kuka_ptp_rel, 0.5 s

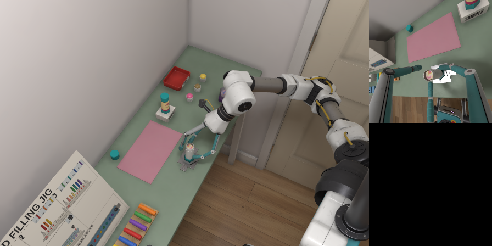R joints 63 55 -47 118 -103 76 -1, 552 -92 74, 37 44 -82, -48 -67 -57, 54, tips 0 -33 200, 29 17 200, -28 16 200. Torso joints 250. Base. Camera 164 471 1161, 35 -48 -81, -81 -59 0

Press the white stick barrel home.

PTP_REL {A1 6.17, A2 -4.04, A3 -4.48, A4 -4.37, A5 1.60, A6 7.79, A7 3.25}
GRIP(54.0)
